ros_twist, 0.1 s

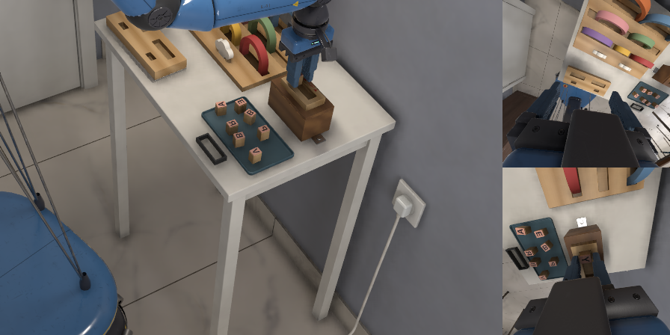R 543 -413 102, 0 0 -100, 97 -24 0, 26. L 530 -41 255, 0 0 -100, 0 -100 0, 94. Base. Camera -508 -1109 1243, 53 39 -75, 68 -73 9

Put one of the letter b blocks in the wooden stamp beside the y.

right_twist: {linear: {x: -0.001, y: 0.001, z: 0.067}, angular: {x: -0.01, y: 0.00, z: -0.05}}
right_gripper: {position: 0.034}
left_twist: {linear: {x: 0.000, y: 0.000, z: 0.000}, angular: {x: 0.00, y: 0.00, z: 0.00}}
left_gripper: {position: 0.094}
cmd_vel: {linear: {x: 0.000, y: 0.000}, angular: {z: 0.00}}
